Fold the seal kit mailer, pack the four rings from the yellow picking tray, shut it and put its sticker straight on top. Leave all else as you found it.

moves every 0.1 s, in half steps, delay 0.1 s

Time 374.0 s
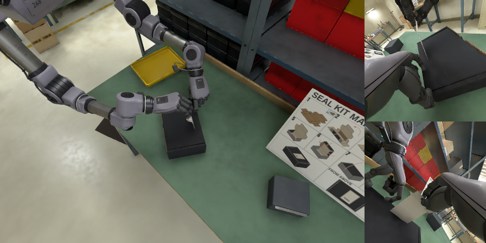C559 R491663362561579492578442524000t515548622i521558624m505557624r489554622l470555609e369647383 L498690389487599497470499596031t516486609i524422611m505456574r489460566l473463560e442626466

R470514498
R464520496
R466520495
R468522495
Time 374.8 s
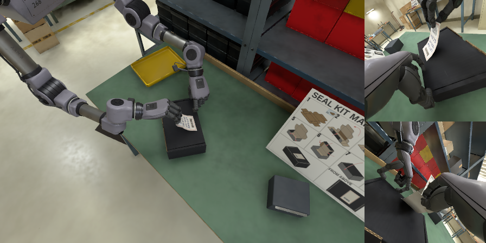C559 R479671360561579492578442524000t515548622i521558624m505557624r489554622l470555609e357650384 L498690389487599496470500595031t516486609i524422611m505456574r489460566l473463560e442626466

R480532496
R482534498
R484534499
R488536499
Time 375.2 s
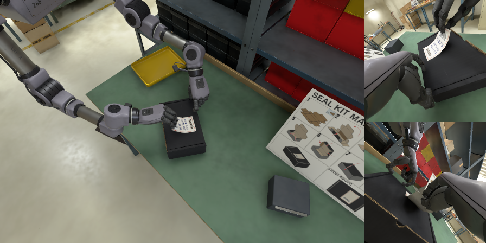C559 R475677359561579492578442524000t515548622i521558624m505557624r489554622l470555609e355651384 L498690389487599496470500595031t516486609i524422611m505456574r489460566l473463560e442626466

R490534500
R494522499
hold
R500502500
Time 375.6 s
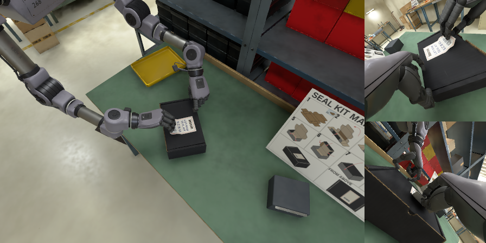C559 R473684359561579492578442524000t515548622i521557624m505557624r489554622l470555609e354651386 L498690389487599496470500595031t516485609i524422611m505456574r489460566l473463560e442626466

Li500498500
hold
R504500501501500506500t502508497i500494498m500495498
R512502503504502517500t500500499i500499500m500499500 Li500499501
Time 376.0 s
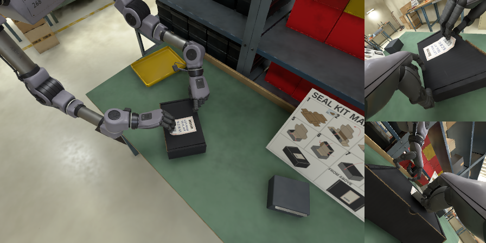C559 R473684359561579492578442524000t515548622i521557624m505557624r489554622l470555609e354651385 L498690389487599496470499595032t515485609i524421611m505456574r489460566l473463560e442626466

R518502504507502524500t500499500i500501500m500501500r500501500l500501500
R520504504507502526500i500501500
R520504504506500528500t500502500
R518504504507500526500t501501500
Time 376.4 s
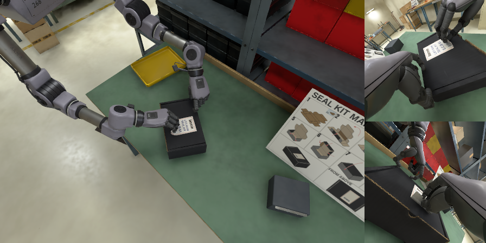C559 R476685360548588494586454521000t514545623i522559625m505560626r489555622l470556609e358650382 L498690389487599496470499595032t515485609i524421611m505456574r489460566l473463560e442626466

R516504503507502526500t502499499i500502499m500501498r500504500l499504500
R513504505508502528500t503492500i501508500m500506499r499509500l499506500 Li500499501
R511506504508502530500t503496499i500504500m500502499r500505500l499504500
R507506506508502530500t503490500i501506501m500504500r499506500l499506500
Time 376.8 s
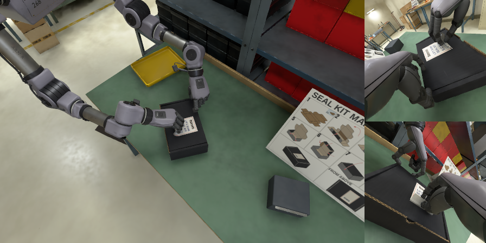C559 R479685360526596499595474518009t513540623i522564624m505564624r488561622l469560609e369645377 L498690389487599496470500595031t515485609i524421611m505456574r489460566l473463560e442626466

R503504505508502528500t503489501i500504501m500503501r500504500l499505500 Lt498499501
R501504504507500524500t504483501i501507501m500506501r499507500l498508500
R498504502504500517500t503483502r500505500l499505500
R494502501503500513500t502480501i501507500m500506500r499506500l499506500
